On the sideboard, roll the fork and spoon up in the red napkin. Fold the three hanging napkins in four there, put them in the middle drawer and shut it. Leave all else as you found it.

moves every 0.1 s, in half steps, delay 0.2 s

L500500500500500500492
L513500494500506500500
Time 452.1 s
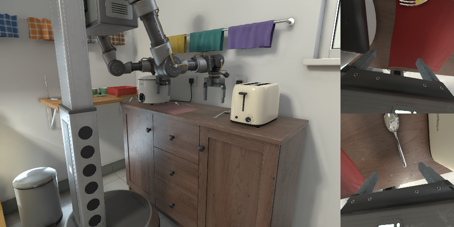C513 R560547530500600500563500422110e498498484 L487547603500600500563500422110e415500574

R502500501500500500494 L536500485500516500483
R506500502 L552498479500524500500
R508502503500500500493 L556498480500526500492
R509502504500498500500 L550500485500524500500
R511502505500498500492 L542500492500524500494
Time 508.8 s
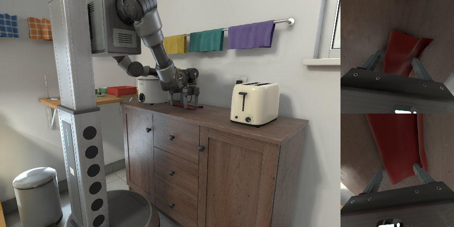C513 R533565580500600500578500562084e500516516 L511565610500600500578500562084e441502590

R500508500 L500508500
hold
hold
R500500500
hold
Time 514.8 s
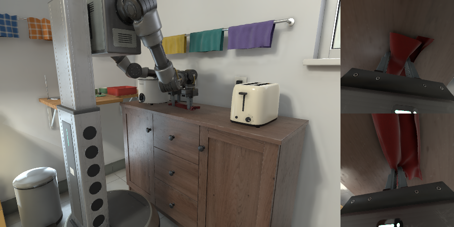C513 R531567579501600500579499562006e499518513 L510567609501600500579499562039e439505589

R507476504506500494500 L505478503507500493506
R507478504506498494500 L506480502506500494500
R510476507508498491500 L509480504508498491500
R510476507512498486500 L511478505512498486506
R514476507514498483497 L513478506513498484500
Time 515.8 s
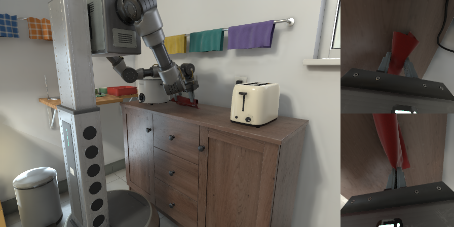C513 R538555582522596519574471561003e504520505 L515556612522596519574471560034e430512589

R521482509512498486500 L519484508512500486496e485502519
R511492505
L502498501501500498496
R500498500
L500500500500500500496
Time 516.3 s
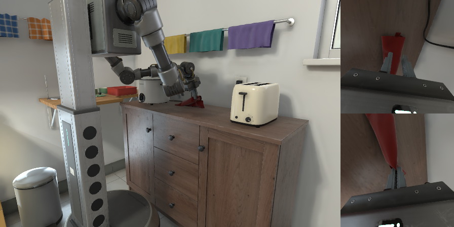C513 R543551584531591528569458559003e504521504 L519552614532591528570458558027e427513593

hold
L500500500500500500496
hold
L500498500500500500496
hold
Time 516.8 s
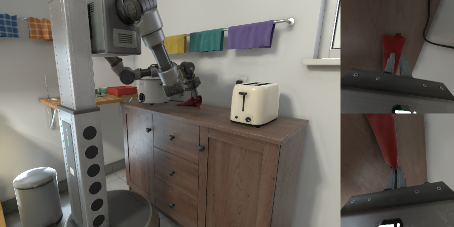C513 R543550584531591528570458558003e504521504 L520552614532591528570458558015e427513593

L498500499500500500497
hold
L500500500500500500497
R503504502 L499498502500500500518
R509518508499500502500 L496496502499500502500
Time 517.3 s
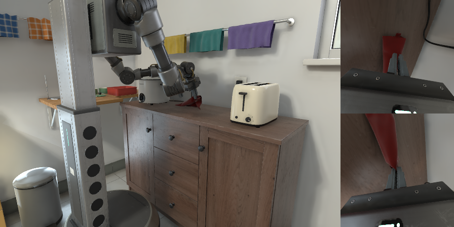C513 R543550584531591528570458558003e504521504 L519552613532591528570458558000e427513593

R512528510497500505500 L493494503498500503524
R512530510497500505500 L492494504498500503500
R512528510495500504500 L492494504496500502500
R511528509494500506500 L492494504497500505500
R511526509493500507500 L493492503497500505504
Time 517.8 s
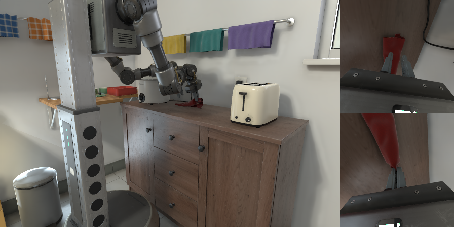C513 R545555586528592526571461559003e499521508 L518551614530592527570460559024e428513592

R511524509493500507500 L494492506498500503500
R509522508493500507500 L492494504498500503500
R508522506494500508500 L492494504498498503500
R505518503496500507500 L493494503498498503500
hold
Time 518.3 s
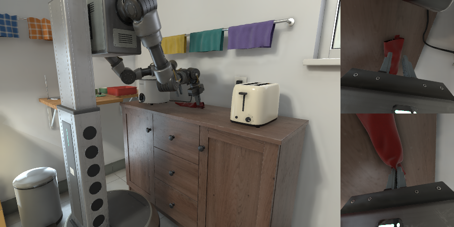C513 R548563588522595520573470562003e497518516 L516549616527593524572464560028e429513590

R500502500 L500498500499500502503
hold
R500502500499500502500
hold
hold
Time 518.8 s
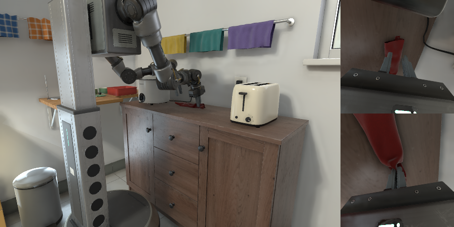C513 R549565589520596518574473562003e496516518 L516548616525594523572466561030e430512589

R500500500
hold
hold
R500502500500500500510
R500500500500500500509
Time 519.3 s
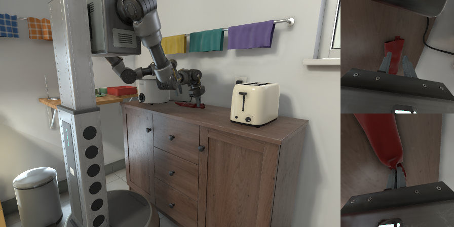C513 R549565589519597518574474562003e497516518 L516548616525594523572466561031e430512589

hold
hold
hold
hold
hold
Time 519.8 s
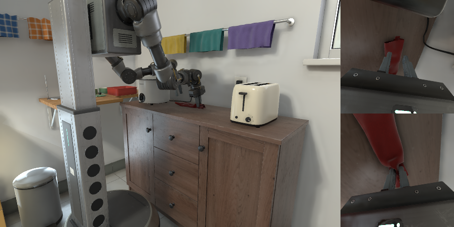C513 R549565589519597518574474562012e497516518 L516548616525594523572466561031e430512589

hold
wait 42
R500500500500500500512
hold
R500498500
hold
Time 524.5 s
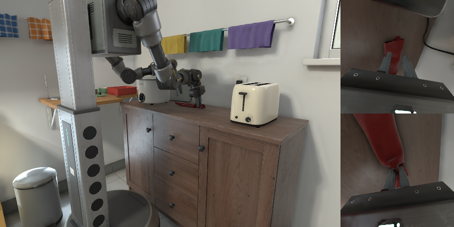C513 R549565589519597518574474562014e497516518 L516548616525594523572466561031e430512589

R500498500500500500510
R498494499
R498490499500500500510
R497484498
R495478497
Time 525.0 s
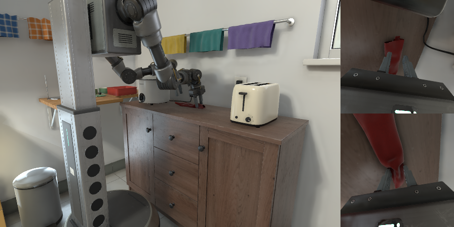C513 R549564589519597518574474562034e497516518 L516548616525594523572466561031e430512589

R494474491
R497474486500500500504
R504474476
R507472468
R509470461
